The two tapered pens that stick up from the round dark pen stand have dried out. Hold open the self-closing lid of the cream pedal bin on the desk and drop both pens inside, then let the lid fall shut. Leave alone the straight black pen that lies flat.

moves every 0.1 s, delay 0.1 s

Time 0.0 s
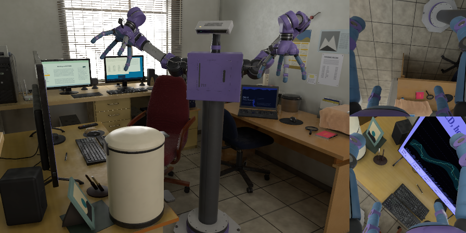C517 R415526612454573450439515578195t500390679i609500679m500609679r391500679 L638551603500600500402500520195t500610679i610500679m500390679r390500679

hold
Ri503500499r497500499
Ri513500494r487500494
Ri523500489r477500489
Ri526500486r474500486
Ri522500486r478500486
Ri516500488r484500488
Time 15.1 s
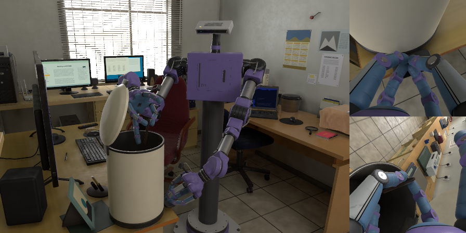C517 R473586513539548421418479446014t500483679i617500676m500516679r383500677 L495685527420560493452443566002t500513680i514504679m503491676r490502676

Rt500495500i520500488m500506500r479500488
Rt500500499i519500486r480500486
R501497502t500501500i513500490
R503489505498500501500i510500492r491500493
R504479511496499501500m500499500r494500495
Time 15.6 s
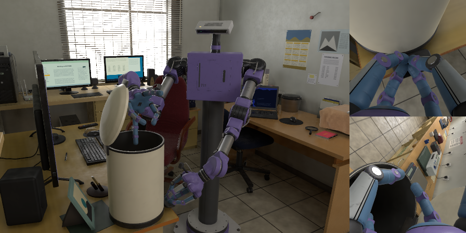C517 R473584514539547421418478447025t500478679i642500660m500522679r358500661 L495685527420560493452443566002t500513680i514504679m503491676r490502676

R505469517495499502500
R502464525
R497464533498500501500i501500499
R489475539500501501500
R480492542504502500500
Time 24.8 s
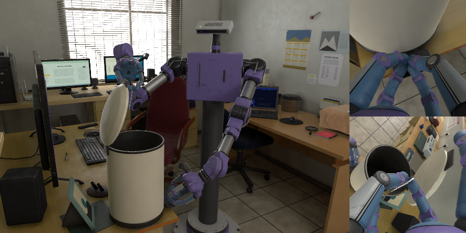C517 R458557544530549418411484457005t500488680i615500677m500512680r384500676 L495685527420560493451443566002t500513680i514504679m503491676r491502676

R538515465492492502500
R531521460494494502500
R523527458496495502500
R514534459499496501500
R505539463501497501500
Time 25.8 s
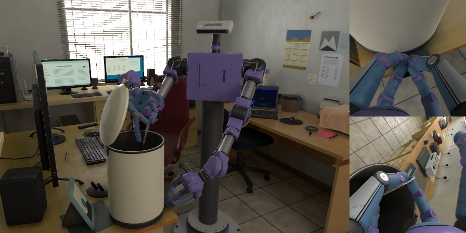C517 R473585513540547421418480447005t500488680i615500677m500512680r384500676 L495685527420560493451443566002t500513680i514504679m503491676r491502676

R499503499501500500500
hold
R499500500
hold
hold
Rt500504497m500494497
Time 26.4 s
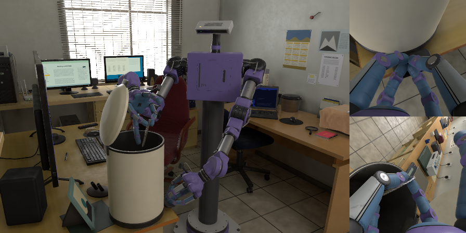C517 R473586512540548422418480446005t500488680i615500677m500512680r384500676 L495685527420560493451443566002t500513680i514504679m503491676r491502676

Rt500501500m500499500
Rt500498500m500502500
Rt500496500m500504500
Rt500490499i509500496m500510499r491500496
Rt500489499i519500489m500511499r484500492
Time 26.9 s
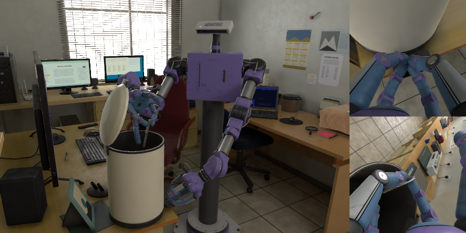C517 R473586512540548422418480446014t500483680i617500676m500516680r383500676 L495685527420560493451443566002t500513680i514504679m503491676r491502676

Rt500493499i520500488m500507499r478500487
Rt500498500i519500488r481500488
Rt500501500i514500490r486500489
Ri509500493r492500493
R502497501499500501500i504500496r495500496
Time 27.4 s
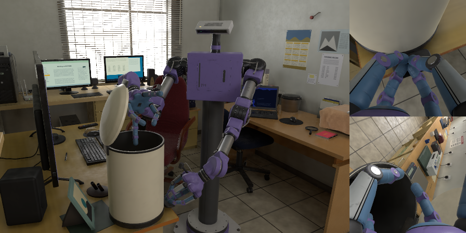C517 R473586512540548422418480446027t500477679i642500661m500523679r357500660 L495685527420560493451443566002t500513680i514504679m503491676r491502676

R507491504498498501500i505500496
R511481509497496501500i505500496
R512472514497495502500i505500496
R509465521498495502500
R505462528499495502500
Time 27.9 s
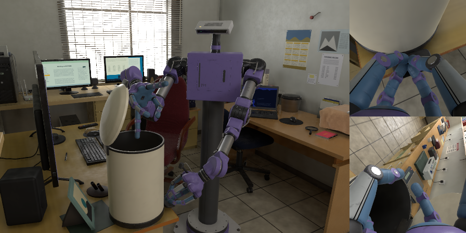C517 R477574519543546422422475443027t500477679i645500658m500523679r354500658 L495685527420560493452443566002t500513680i514504679m503491676r491502676

R502465536501496502500
R501472543504497502500
R502478547505498502500 L501504501
R503481548506498502500 L501499501
R505483547506499502500 L501495500500501500500
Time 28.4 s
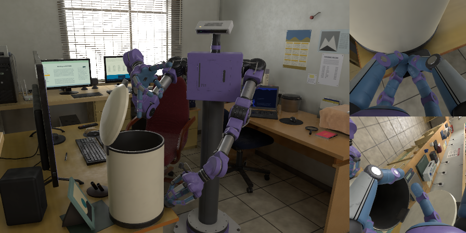C517 R479560541544551426425475438027t500477679i646500657m500523679r354500658 L495685527420560493451443566003t500513680i514504679m503490677r490500676

R505484544505499502500 L500492500500501501500
R505487537504499502500 L499489499
R504490528503500501500 L499489500t500500499i501502501m499495502r495497502
R503494517502500501500 L500489500501501501500t500500499m499495501r496497502
L501490500t500500499
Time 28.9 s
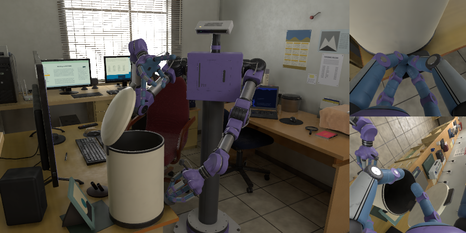C517 R481554559542556429426476437027t500477679i646500657m500523679r354500658 L495680527420559495453442566008t500513679i514503680m503486679r487496678

R500500501501499500500 L501490500t500501500i500501500m499499500r499500501
L501489501i499501499r501501500
L500491501501500501500m499501500r502502500
Lt500502499i500501498m499499499r501502499
Lt500499497i496501496m499504496r505502496
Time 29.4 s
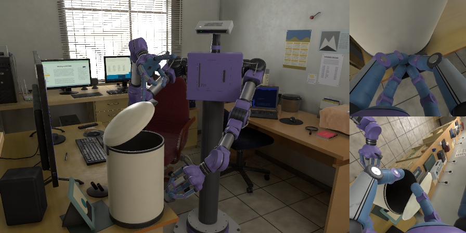C517 R481554559542557430426477437027t500477679i646500657m500523679r354500658 L495675527419558496454441566010t500515679i514504679m502485678r487497679

Lt500498496i494501495m499506495r507502495
Li494501496r506501496
L501499500t500499499i497501498m499503499r503500498
L505493499500500501500t500505501i503501500m498497501r497499500
L511486499500500502500t500516502i516501502m498485503r484499502
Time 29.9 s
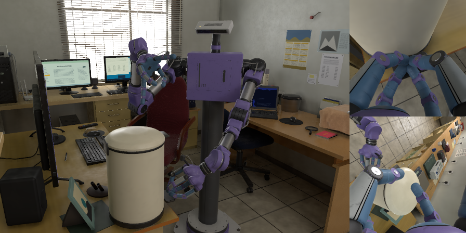C517 R481554559542557430426477437027t500477679i646500657m500523679r354500658 L496674527419558496454440566008t500515677i513504677m502488675r490499676

L520478500500500503500t500521502i525501503m498477503r476499503
L527473503500499504500t500520502i523499503m499479503r478500503
L534472506501499504500t500511501i514498502
L537473509501500504500t500503500i505498500m500495501r494501501
L538476512t500499500i500498500
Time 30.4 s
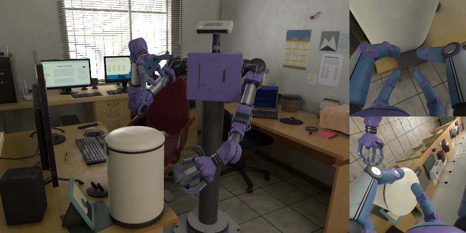C517 R481554559543557430426477436027t500477679i646500657m500523679r354500658 L511661529416553494456438565054t500538679i537503680m500465679r465499679

L536479515500501502500
L529484515t500498500i499498500
L522489512501502501500
L511494507501502501500i499499500
L504497503
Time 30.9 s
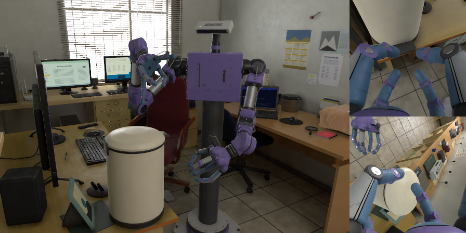C517 R481554559543557430426477437027t500477679i646500657m500523679r354500658 L525653535415552495458437566052t500536679i537501679m500465679r465499679

L500500501
Lt500499500i499499500r500501500
hold
hold
hold
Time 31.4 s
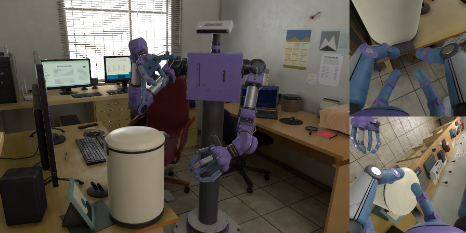C517 R481554559542557430426477437027t500477679i646500657m500523679r354500658 L525653536414551496459437566051t500535679i535500679m500465679r465500679

hold
hold
hold
hold
hold
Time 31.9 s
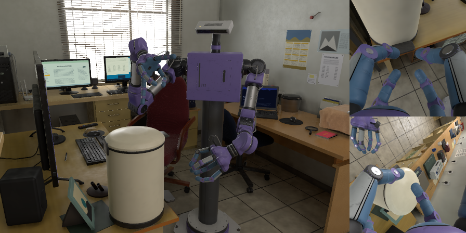C517 R481554559542557430426477437027t500477679i646500657m500523679r354500658 L525653536414551496459437566051t500535679i535500679m500465679r465500679

done
